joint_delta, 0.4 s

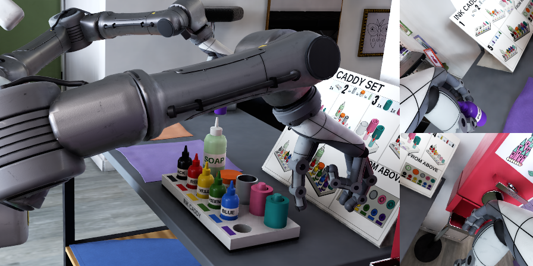R joints 58 122 -46 103 -75 65 -158, 468 -527 184, 0 0 -100, 97 -26 0, 56, tips 13 15 134, 25 86 135, 7 87 135, -11 44 71. L joints 91 68 -66 105 88 -67 33, 691 195 151, 0 0 -100, -88 48 0, 25, tips 15 -29 134, 26 -70 136, 6 -70 135, -11 -47 60. Torso joints 486. Base. Camera -56 -1136 525, 44 85 -31, 90 -44 6

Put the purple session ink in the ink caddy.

R500501499500501499499501t500500500i500500500r500500500 L534420500516474480574485t500483495i498509497m500507497r500501500 B500500500
